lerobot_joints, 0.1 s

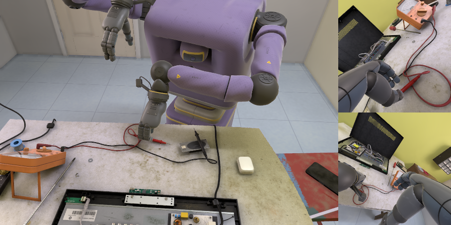R joints 125 32 -74 114 -102 102 -101, 526 -107 271, 0 0 -100, 100 0 0, 83, tips 17 -11 104, 26 92 107, 7 92 107. L joints 95 15 -84 96 46 -94 88, 601 25 38, -5 -1 -100, -98 -17 5, 16, tips 17 -24 106, 26 -56 106, 7 -56 106. Torso joints 159. Camera 1064 341 610, -67 -35 -65, -47 88 0
{"right_j1.pos": 125.0, "right_j2.pos": 31.9, "right_j3.pos": -73.9, "right_j4.pos": 113.8, "right_j5.pos": -101.7, "right_j6.pos": 101.9, "right_j7.pos": -101.4, "right_grip.pos": 100, "right_thumb_x.pos": 16.7, "right_thumb_y.pos": -10.8, "right_thumb_z.pos": 104.2, "right_index_x.pos": 26.3, "right_index_y.pos": 91.7, "right_index_z.pos": 106.6, "right_middle_x.pos": 7.2, "right_middle_y.pos": 91.7, "right_middle_z.pos": 106.6, "left_j1.pos": 95.5, "left_j2.pos": 14.7, "left_j3.pos": -83.9, "left_j4.pos": 96.1, "left_j5.pos": 45.9, "left_j6.pos": -93.8, "left_j7.pos": 88.0, "left_grip.pos": 20, "left_thumb_x.pos": 16.9, "left_thumb_y.pos": -24.2, "left_thumb_z.pos": 105.6, "left_index_x.pos": 26.3, "left_index_y.pos": -56.3, "left_index_z.pos": 106.5, "left_middle_x.pos": 7.2, "left_middle_y.pos": -56.3, "left_middle_z.pos": 106.5, "t1.pos": 159.4}

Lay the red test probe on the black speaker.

{"right_j1.pos": 125.0, "right_j2.pos": 31.9, "right_j3.pos": -73.9, "right_j4.pos": 113.8, "right_j5.pos": -101.7, "right_j6.pos": 101.8, "right_j7.pos": -101.4, "right_grip.pos": 100, "right_thumb_x.pos": 16.7, "right_thumb_y.pos": -10.8, "right_thumb_z.pos": 104.2, "right_index_x.pos": 26.3, "right_index_y.pos": 91.7, "right_index_z.pos": 106.6, "right_middle_x.pos": 7.2, "right_middle_y.pos": 91.7, "right_middle_z.pos": 106.6, "left_j1.pos": 94.4, "left_j2.pos": 14.8, "left_j3.pos": -84.5, "left_j4.pos": 95.8, "left_j5.pos": 44.8, "left_j6.pos": -92.8, "left_j7.pos": 88.1, "left_grip.pos": 20, "left_thumb_x.pos": 16.9, "left_thumb_y.pos": -23.9, "left_thumb_z.pos": 105.7, "left_index_x.pos": 26.3, "left_index_y.pos": -56.2, "left_index_z.pos": 106.5, "left_middle_x.pos": 7.2, "left_middle_y.pos": -56.2, "left_middle_z.pos": 106.5, "t1.pos": 159.4}
